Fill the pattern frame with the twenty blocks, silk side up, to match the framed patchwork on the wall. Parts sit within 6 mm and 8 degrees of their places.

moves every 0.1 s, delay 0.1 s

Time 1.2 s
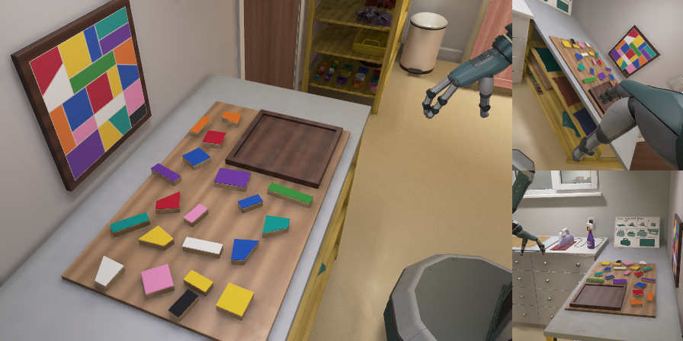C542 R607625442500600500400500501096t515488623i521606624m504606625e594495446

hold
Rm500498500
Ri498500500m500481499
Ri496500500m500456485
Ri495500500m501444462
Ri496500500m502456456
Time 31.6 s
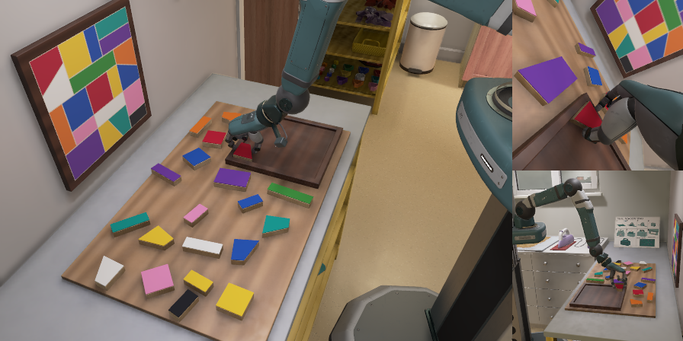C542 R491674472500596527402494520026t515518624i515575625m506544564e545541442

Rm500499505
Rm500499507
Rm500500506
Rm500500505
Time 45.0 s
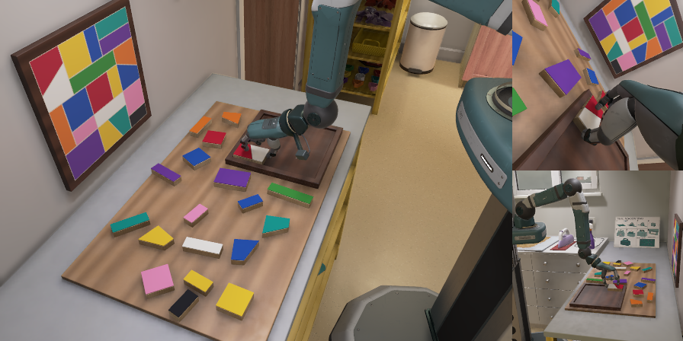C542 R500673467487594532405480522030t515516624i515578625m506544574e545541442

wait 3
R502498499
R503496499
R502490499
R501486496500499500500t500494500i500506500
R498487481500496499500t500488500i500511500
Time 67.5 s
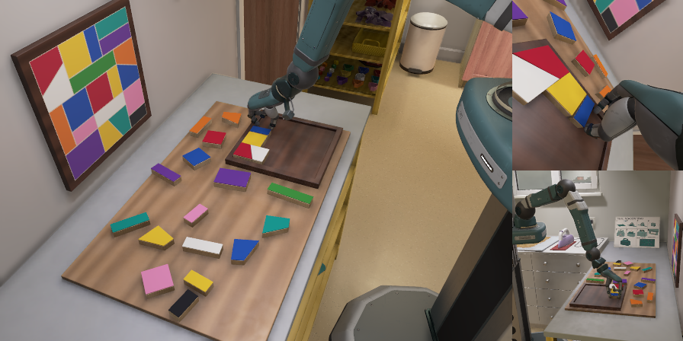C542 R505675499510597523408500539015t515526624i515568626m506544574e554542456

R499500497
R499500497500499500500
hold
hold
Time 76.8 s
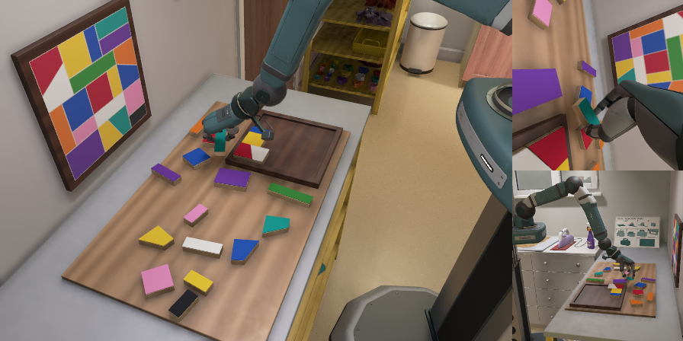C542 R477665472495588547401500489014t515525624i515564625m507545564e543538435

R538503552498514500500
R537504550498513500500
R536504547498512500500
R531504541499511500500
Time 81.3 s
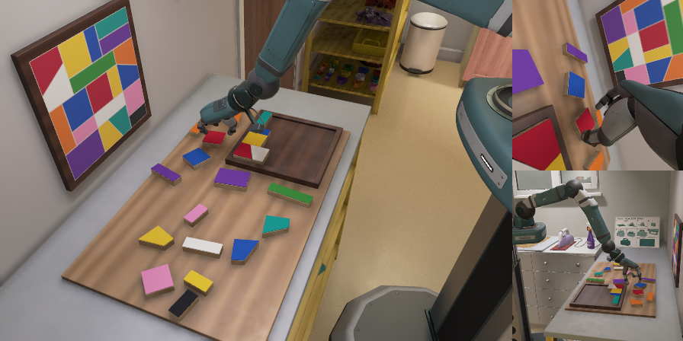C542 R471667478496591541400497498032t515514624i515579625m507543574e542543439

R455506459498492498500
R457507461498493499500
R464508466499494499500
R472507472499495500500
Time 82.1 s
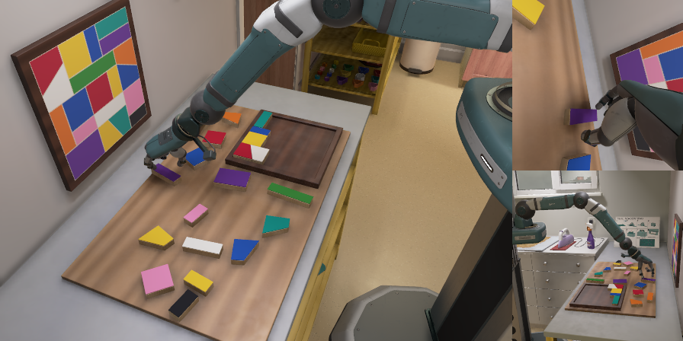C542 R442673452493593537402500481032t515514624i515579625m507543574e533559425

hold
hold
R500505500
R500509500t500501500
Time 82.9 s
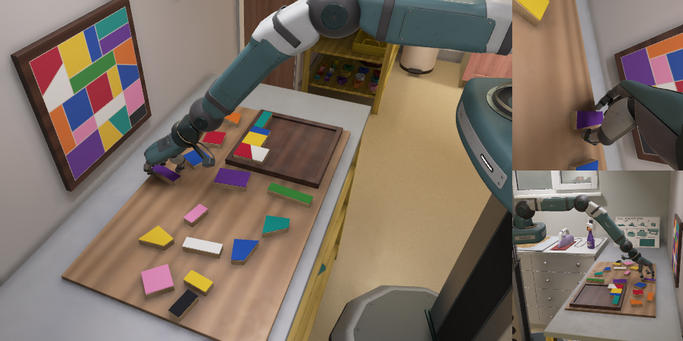C542 R442677451493593537402500481028t515517624i515578625m507544573e533563425

hold
Rt500504500i500495500
Ri500495500
hold
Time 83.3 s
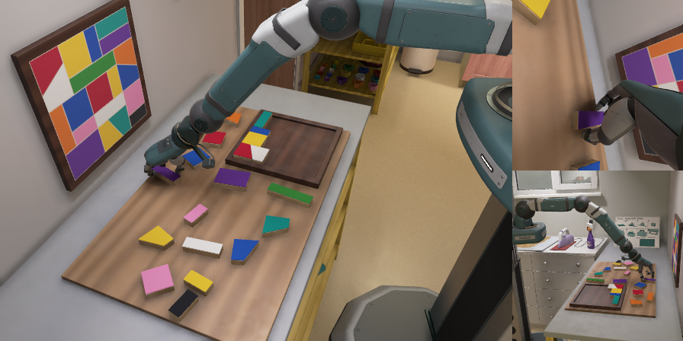C542 R442677451493593537402500481026t515518624i515575625m507543574e533564425

Rt500504500i500495500
hold
Rt500503500i500495500
Rt500499500i500499500
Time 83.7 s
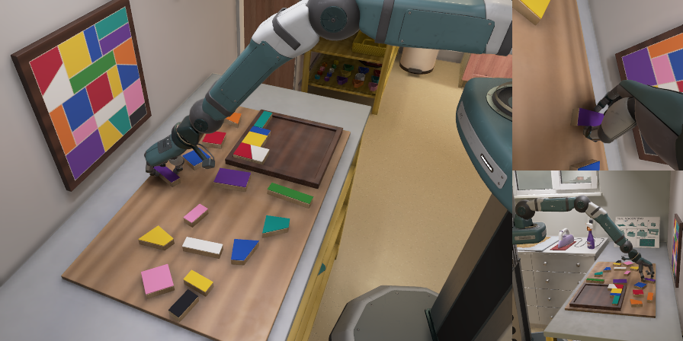C542 R442677451493593537402500481020t515522624i515571625m507543574e533564425

Rt500503499i500497499m500500499
Rt501505499i501495499m500500497
Rt501507499i501494499
Rm500500497
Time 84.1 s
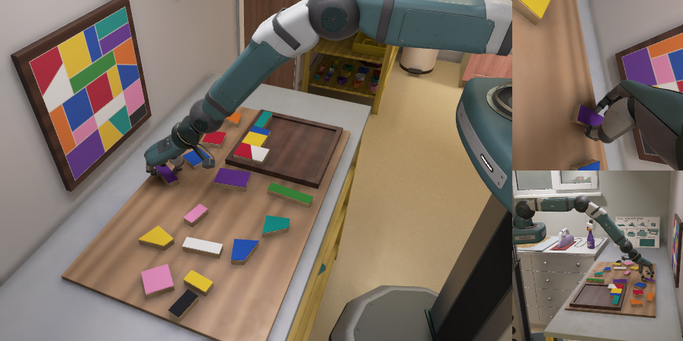C542 R442677451493593537402500481016t515524624i516567625m507544573e533564425

Ri500496499m500500497
Ri500495499m500500497
Rm500500497
R500500500499501500500t500504499m500500497
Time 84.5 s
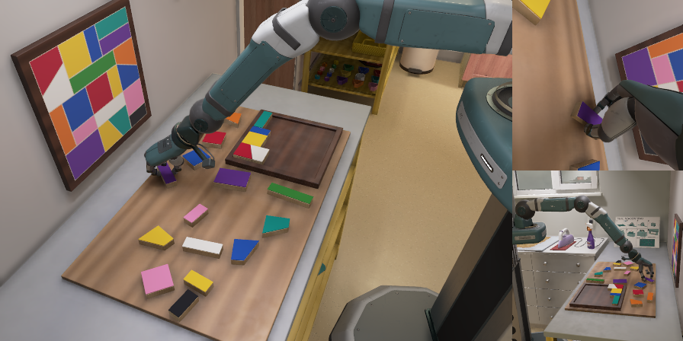C542 R442677451493593537402500481014t516526624i516566625m507544569e533564425

R500499500497503500500t500505499m500500497
R500499501494506499500m500500497
R499499502492509499500m500501498
R499500502490512499500
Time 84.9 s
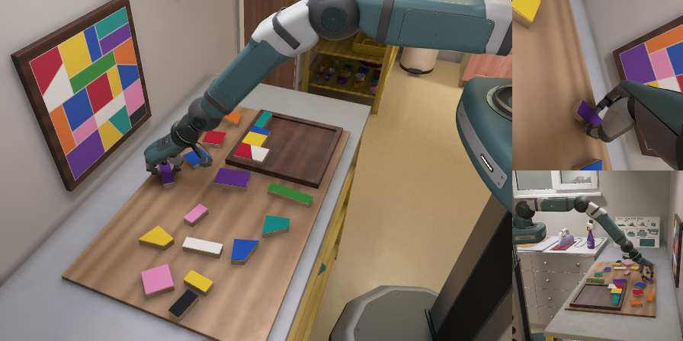C542 R442677451496595531401500487013t516526624i516565625m507544565e533564425

R499500502490513500500
R500500502490513500500
R500499502490514501500
R500499502490514501500
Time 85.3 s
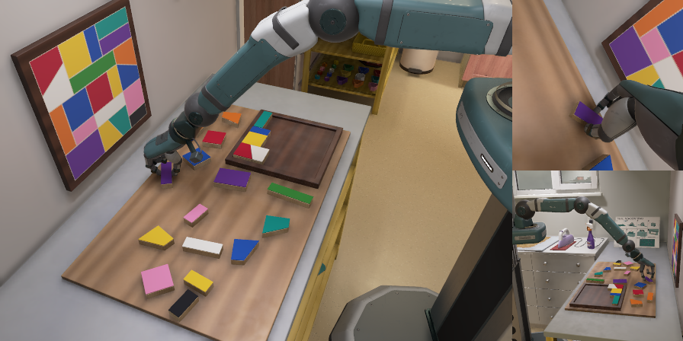C542 R442677451501599516400500507014t515526624i516565625m507545565e533565426

R500499502490513501500
R500500502491513502500
R500500502493511502500
R500500502495508502500
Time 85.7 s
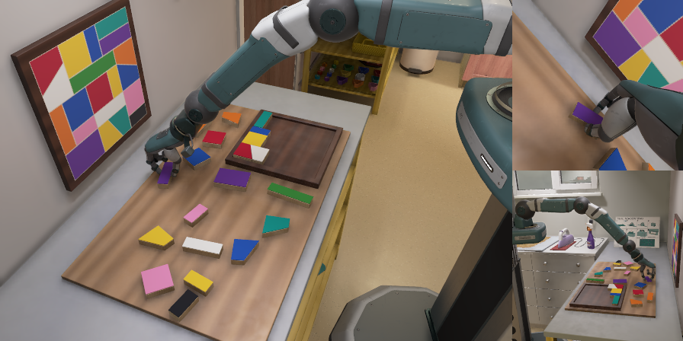C542 R442677451500600502404500527014t515526624i516565625m507545565e533566427

R501499501497505501500
R501493500498503501500
R503485502
R513479509501501500500
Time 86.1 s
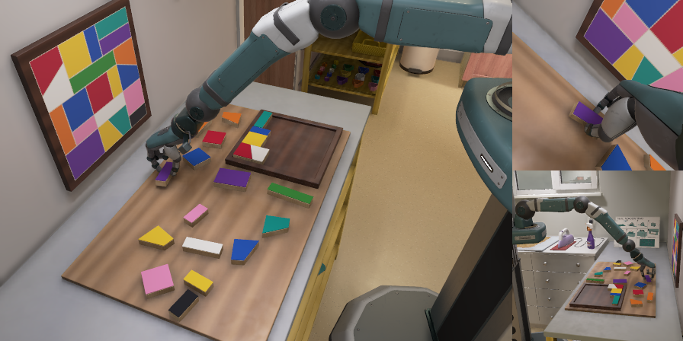C542 R442675451499600497406500533014t515526624i516565625m507545565e533564428

R525476517502501499500
R538481526502503499500
R548488533502504499500
R553493536503505498500
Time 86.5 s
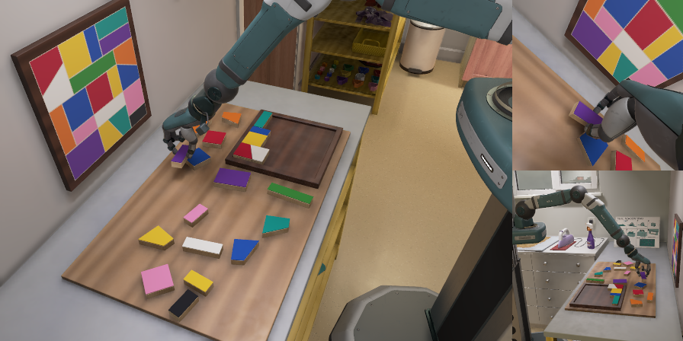C542 R455667460499600500407499537014t515526624i516565625m507545565e537550431

R554495537503505498500
R554496538503506498500
R554498539503506498500
R554500539503506498500
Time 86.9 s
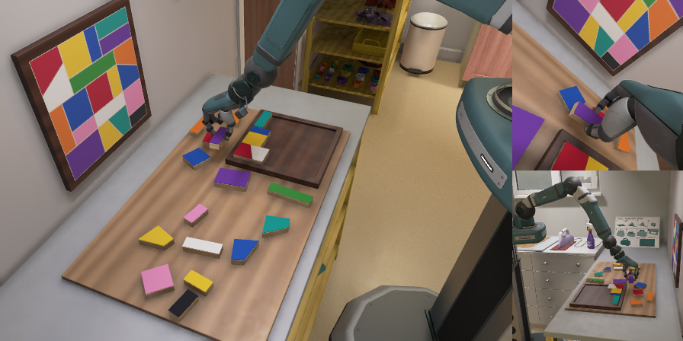C542 R478664476501600505410499544014t515526624i516565625m507545565e545539440

R554502539503507498500
R553503538503507497500
R551505536502507497500
R545506531502507498500
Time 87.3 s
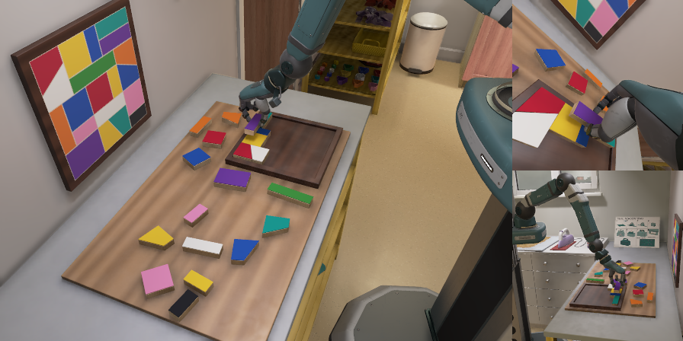C542 R501665493505600508415499553014t515526624i516565625m507545565e554534450

R537506526502505498500
R525506519502504499500
R516505512
R509503506500501499500
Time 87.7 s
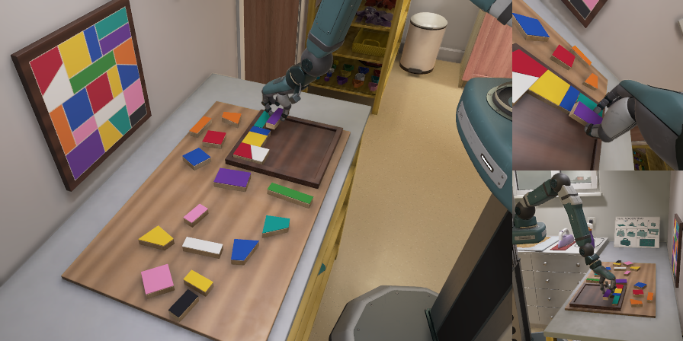C542 R514668502507599510420499559014t515526624i516565625m507545565e560534458

hold
hold
hold
R500500500501499500500
R500500500502497499500
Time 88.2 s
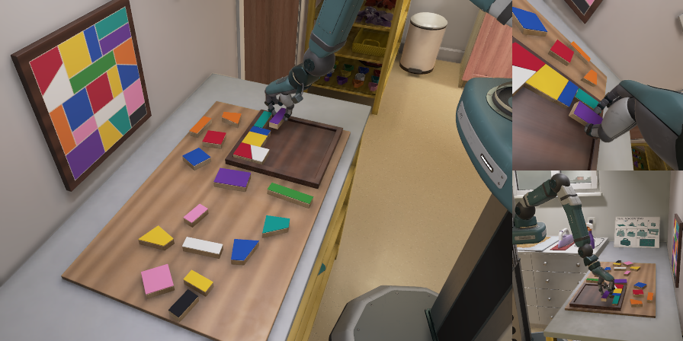C542 R516669503508599510420500560014t515526624i516565625m507545565e561535459

R500501500503495498500
R500502500504494498500
R500503499503495498500
R501505499502497499500
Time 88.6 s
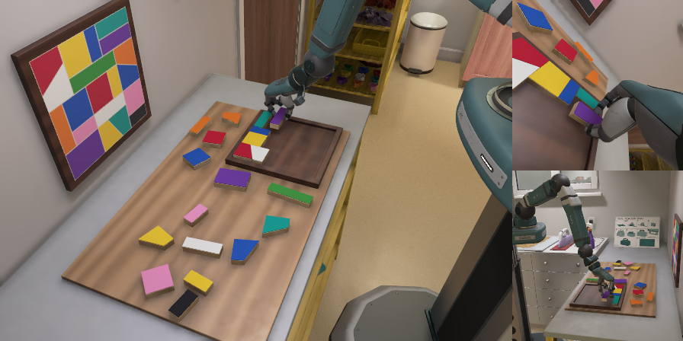C542 R516669504509598515416499554014t515526624i516565625m507545565e561535459

R500508499
R500510499
R499508499
R500506499
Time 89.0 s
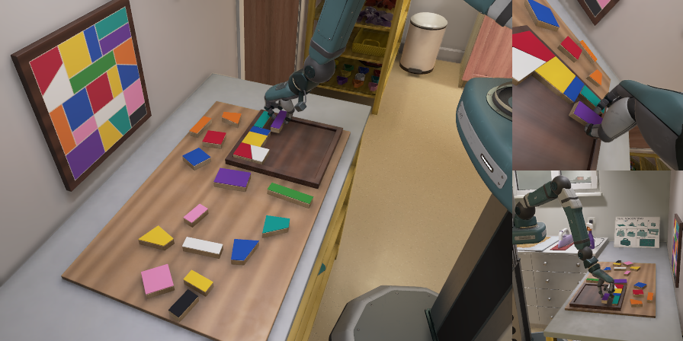C542 R516672503509598517415499552014t515526624i516565625m507545565e560538459

R500505500
R500504501t500503500
Rt500501500i500499500
R500501500t500499500i500501500
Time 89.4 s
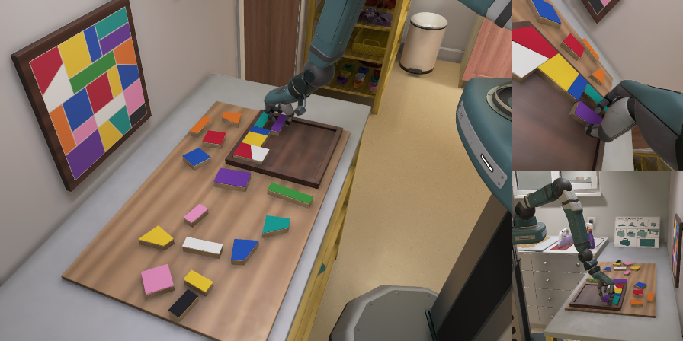C542 R516675503509598517415499552014t515526624i516565625m507545565e559540460

Rt500497500i500503500
hold
hold
Ri500503500m500499504
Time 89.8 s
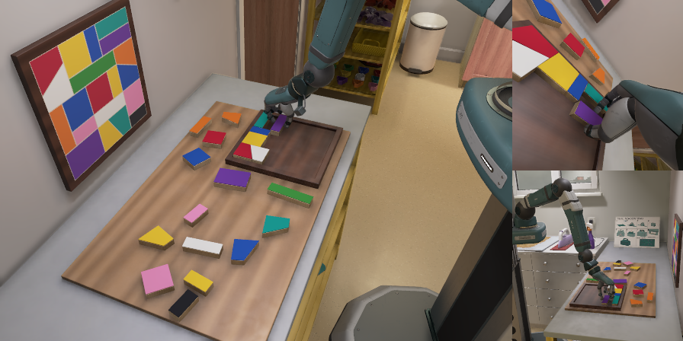C542 R516675503509598517415499552018t515524624i515568625m507545565e559540460

Rt500499500m500500506
Rt500498500i500503500m500499507
R501499499503499502500i500502501m499500505
R501498499506499504500m499500504
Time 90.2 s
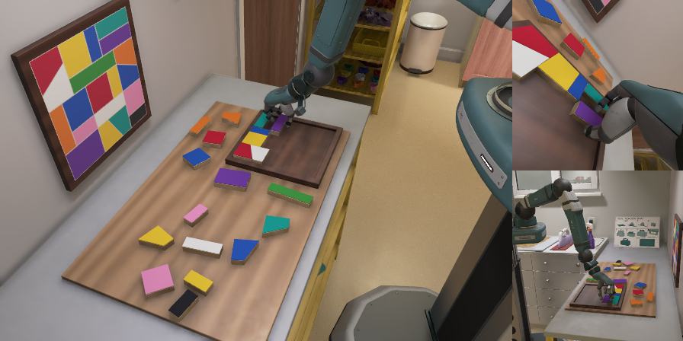C542 R516675503509598518415498552020t515522624i515571625m507544571e559540460

R502497499509499507500
R502498498511499508500
R502498498511499508500
R501498499509499507500
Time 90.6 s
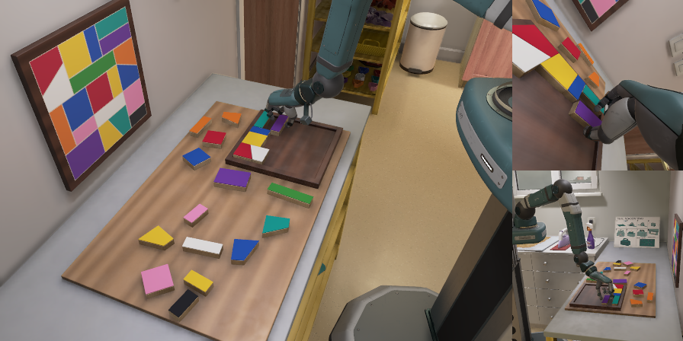C542 R516674503498595531415482549021t515522624i516572626m506544574e559542460

R496499501505499504500
R491500504
R488499505500500501500
R488499505499500501500
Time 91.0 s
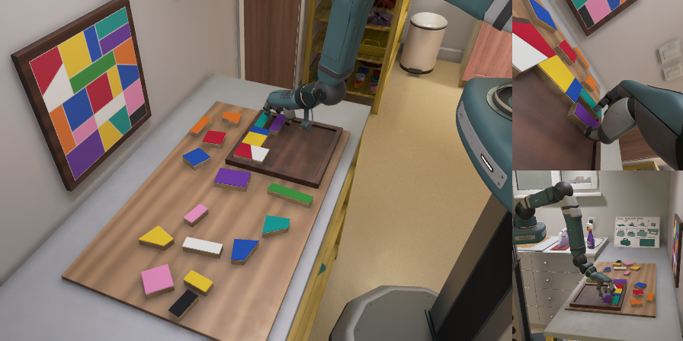C542 R514673504493593537415475547022t515521624i516572626m506544574e558544461

R491500504
R494500502
R497500501
hold
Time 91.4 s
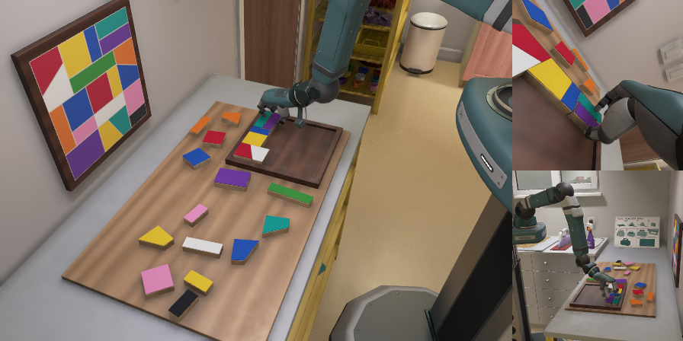C542 R510673506492593536415475547022t515521624i516572626m506544574e557545460

hold
hold
R501498499
R503496499
R502491499
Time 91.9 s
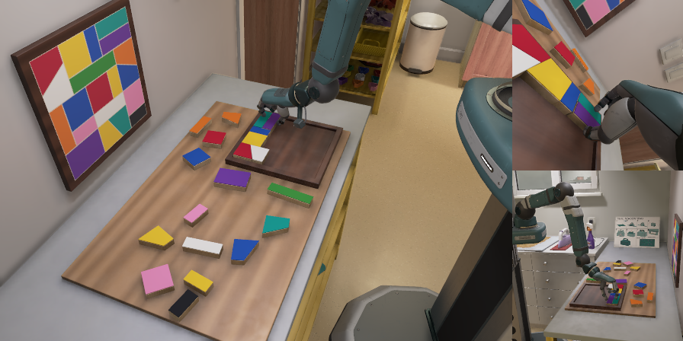C542 R510673506492593536415475547022t515521624i516572626m506544574e557545460

R501487497t500494501i499506500
R502487483501496498500t500492501i499508500
R504489467503491495500
R505494451505487493500
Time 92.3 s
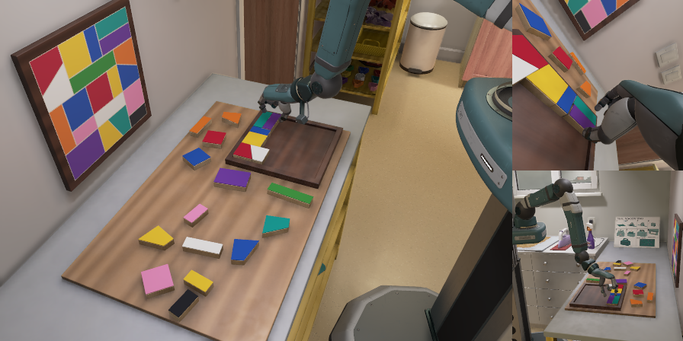C542 R511668502492593537414475545028t515517625i515577626m506544574e557540458

R506497442506484493500i500501500
R507499438506482492500
R508502436506481492500
R507504435506480492500
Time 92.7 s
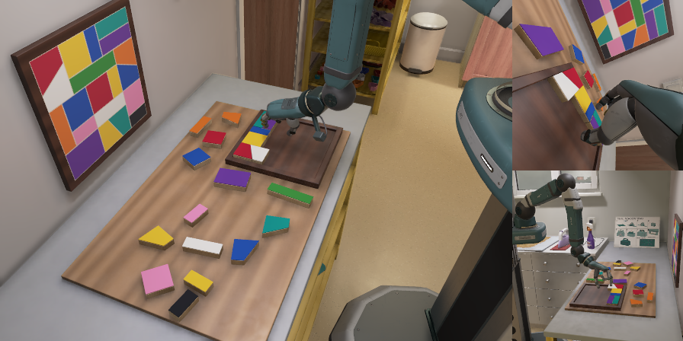C542 R514666479493590543404482522033t515513625i515580626m506544574e553534449

R507506435507479493500
R507508437507478494500
R507510440507479494500
R506510448506481495500
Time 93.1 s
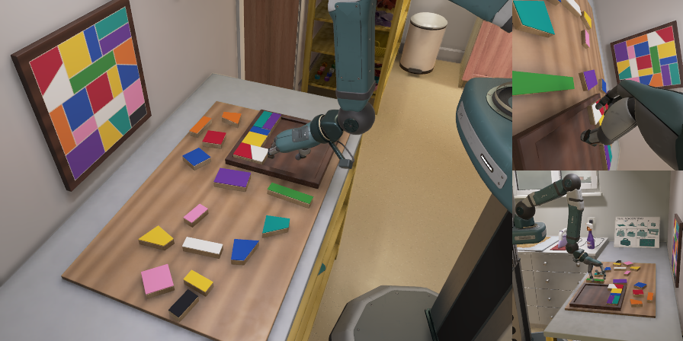C542 R518668452488586550401492489034t515513625i515580626m506544574e544535436

R505509458505484496500
R503508471503489498500
R502507483501494499500
R501504491500497499500
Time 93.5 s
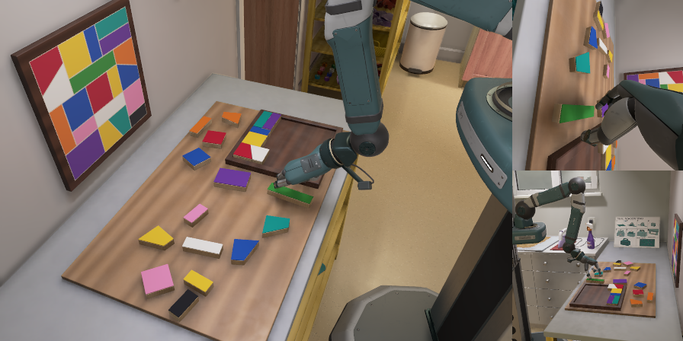C542 R520672435480582553406499466034t515513625i515580626m506544574e538540425

R500501497500499500500
hold
hold
R499505500
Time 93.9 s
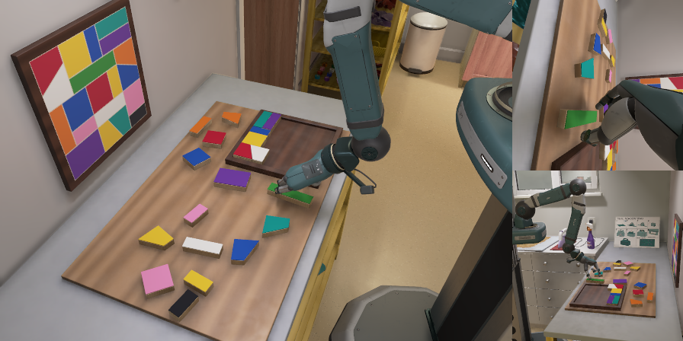C542 R521673432479582553407500463034t515513625i515580626m506544574e537541424

R499510500t500502500i500499500
R500511500t501506499i501495499m500500499
R501510500t500501500i500499500m501500500
R500506500t500504499i500495499m500500499
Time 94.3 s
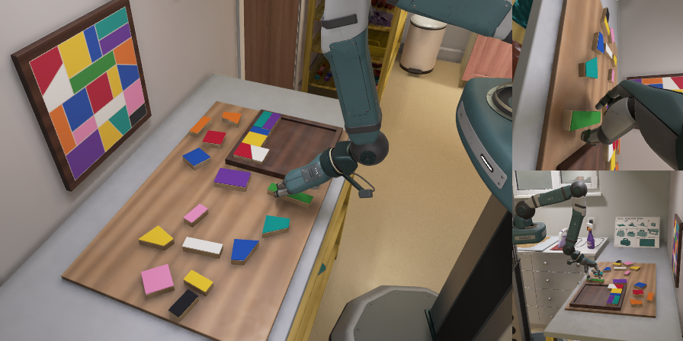C542 R520676432479582553407500463031t515515625i515579626m506544574e536545424

Rt500499500i500501500m500500501
Rt500499500
Rt500504500i500496500
Ri500496500
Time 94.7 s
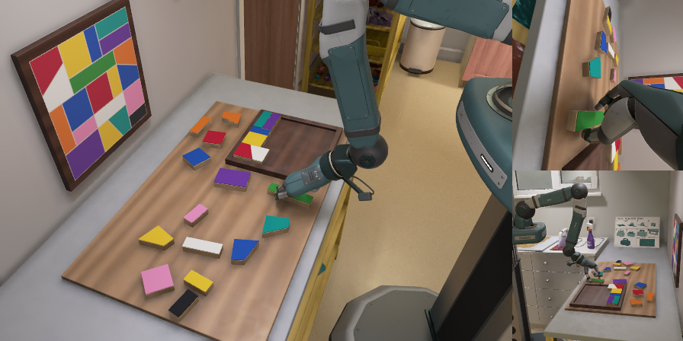C542 R520678432479582553407500463029t515516624i515577625m506544574e535547424

Ri500495500
Rt500504500i500496500
Rt500504500i500496500
Rt500504500i500499500
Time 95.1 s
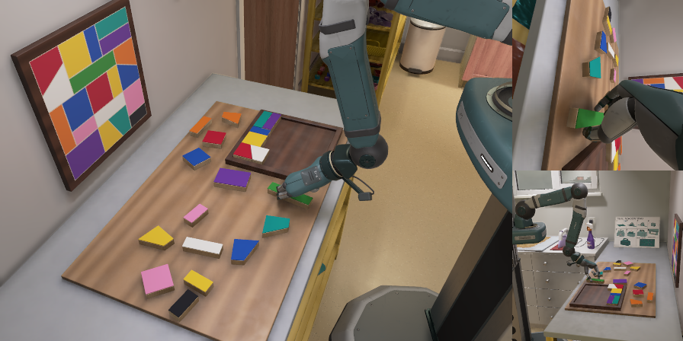C542 R520678432479582553407500463022t515521624i515573625m506544574e536547424

Rt500502500i500498500m500500499
Rt500504499i500494499m500500497
hold
Rt500506499i500493499m500500497
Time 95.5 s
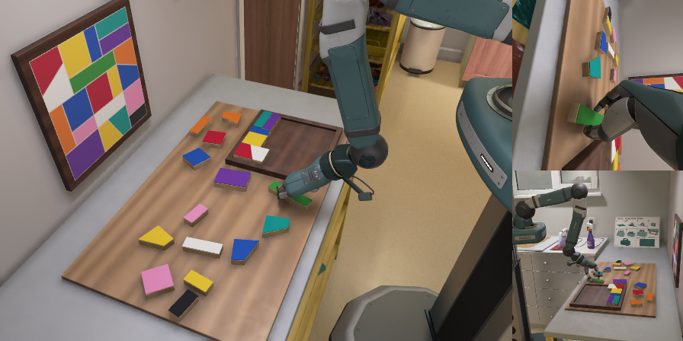C542 R520678432479582553407500463018t515524624i515570625m506544572e536547424

Rm500500497
Rt500505499m500500497
Rt501505499i501496499m500500497
Ri501495499m500500497
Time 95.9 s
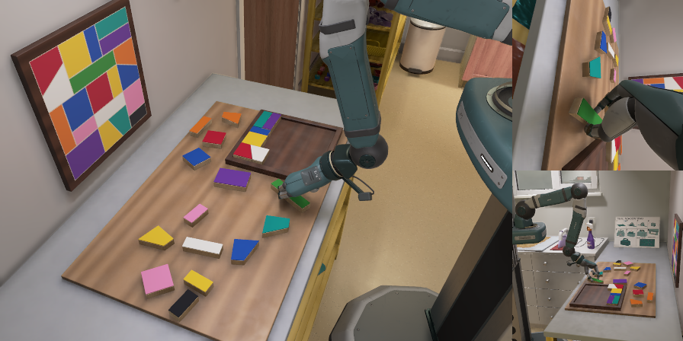C542 R520678432479582553407500463014t515526624i515567625m506544569e536547424

R500500500498501499500m500500497
R499499500496503498500m500500497
R498499500493506498500t500505499m500501498
R498499500490509497500
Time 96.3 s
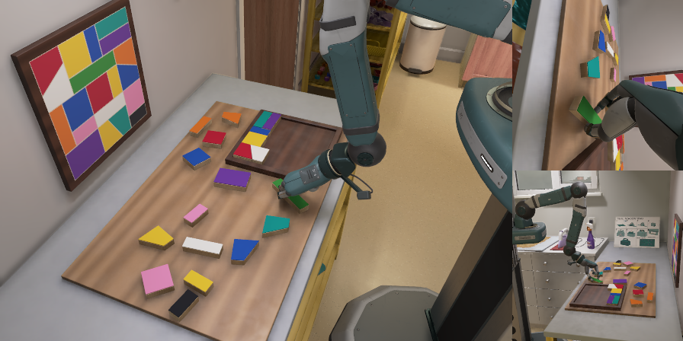C542 R520678432482585550406500466013t516527624i516566625m506544565e536545424

R498499501488511497500
R498499501488513497500
R497499501488513498500
R498499500488514498500
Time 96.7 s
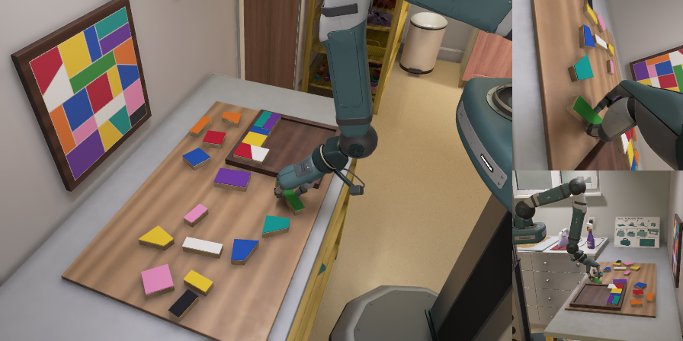C542 R520677432494593536401500483013t515527624i516566625m506545565e538541425

R498499501488514499500
R498499501489514500500
R499500501489514500500
R499500501489514501500
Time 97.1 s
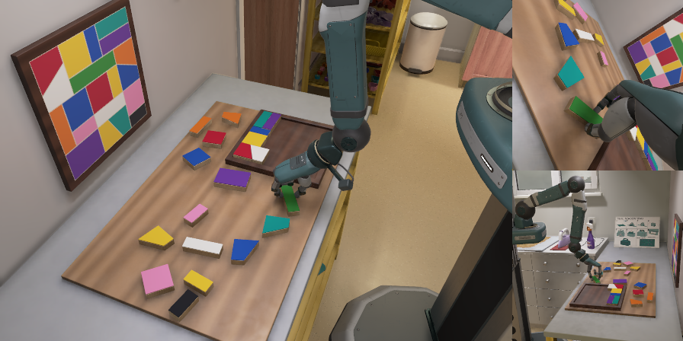C542 R519677431501598520400500505013t515527624i516566625m506545565e539538426

R499499501490515502500
R500500502490515502500
R500500502490515502500
R501500502491514503500
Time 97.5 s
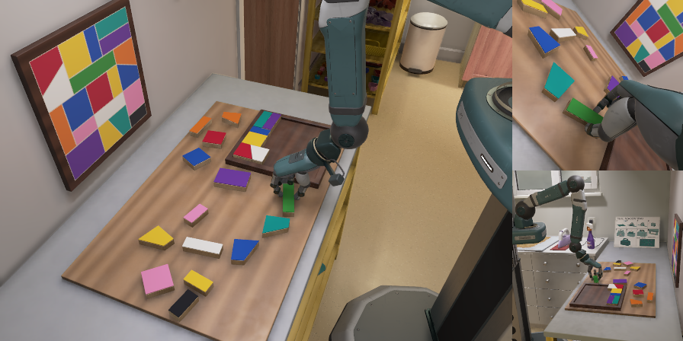C542 R519678431501600504404500527013t515527624i516566625m506545565e540537427

R501500502492514504500
R501500502492513504500
R501500502494509503500
R501497501496506501500
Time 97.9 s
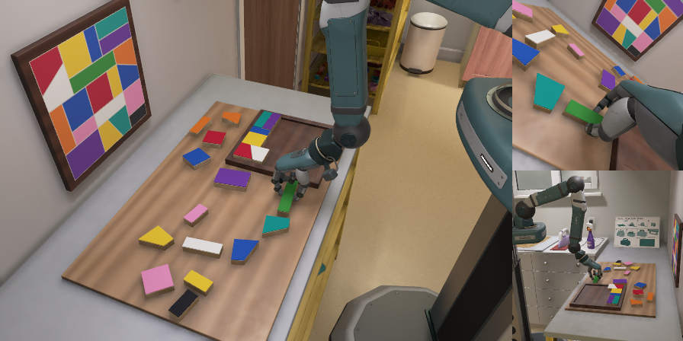C542 R519677432495600491411500546013t515527624i516566625m506545565e540538429

R501480500
R500464502500501500500
R499469513501502500500
R499483527502503499500
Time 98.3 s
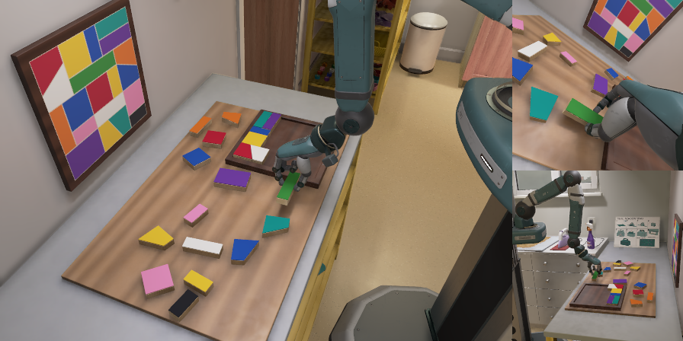C542 R519667433494599490413500550013t515527624i516566625m506545565e544529428

R497492541503505498500
R496495551504506498500
R497497557505505498500
R498500559505505497500
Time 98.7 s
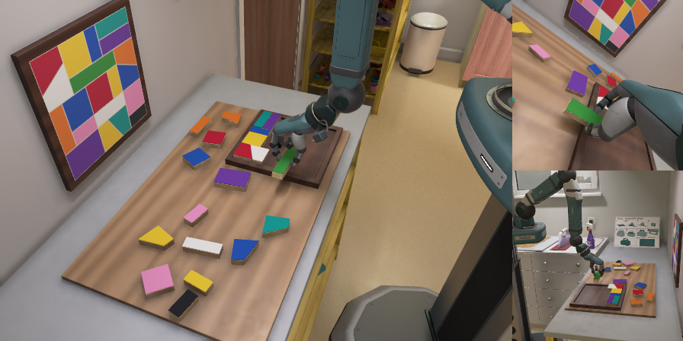C542 R517664451496600495417500556013t515527624i516566625m506545565e551524436

R498504558504505497500
R498506555504504497500
R498507546503502497500
R499507536503502498500
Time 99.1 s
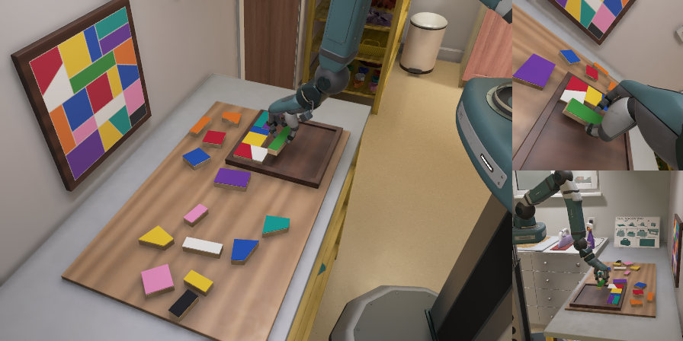C542 R516666475500600500421500561013t515527624i516566625m506545565e556527447

R500506525t502504499
R501505515501501499500
R500503507
R501501502501500500500
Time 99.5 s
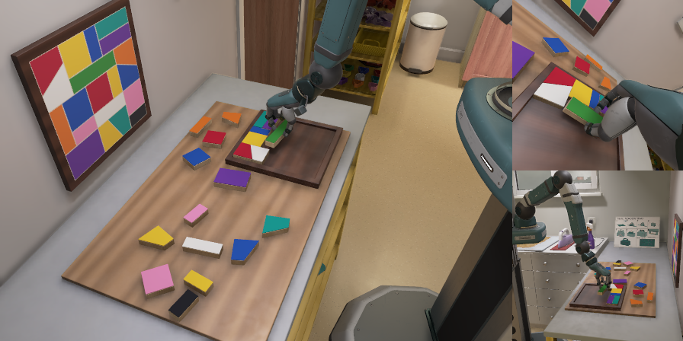C542 R515669485502600502422501563013t516528624i516566625m506545565e557531452

R501500501
hold
R500500500
hold
Rt499504499
R500500500501498499500
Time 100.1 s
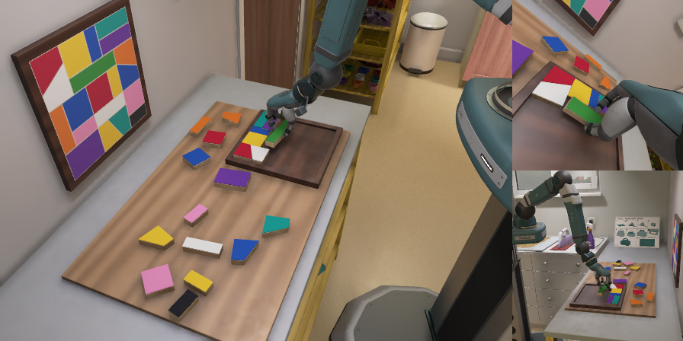C542 R516669485502600503422500562013t517528623i516566625m506545565e557531453

R499500500502497499500
R499500499502496499500
R500500499503496498500
R500499500503496498500
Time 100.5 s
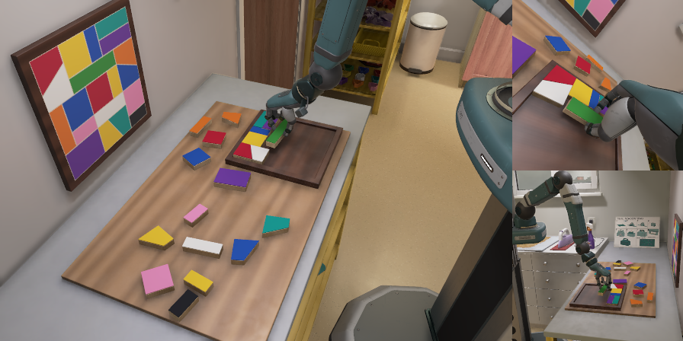C542 R515669485503600505419500559013t516528623i516566625m506545565e557531452

R500500500503496499500
R500500499503496499500
R500500499503496498500
R499500500502496498500
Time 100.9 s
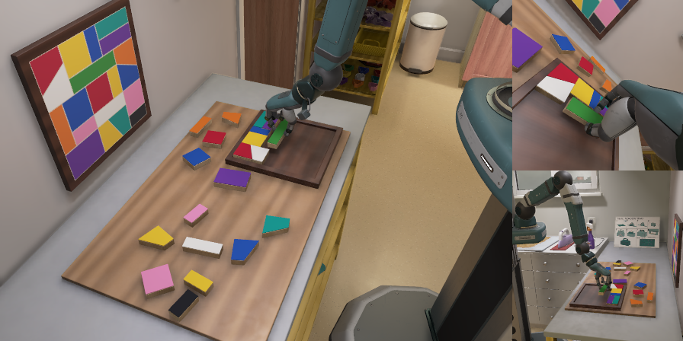C542 R516669485505599510416499554013t516528623i516566625m506545565e557531452

R499500500502496498500
R500500499503496499500
R500502499502497499500
R500508499
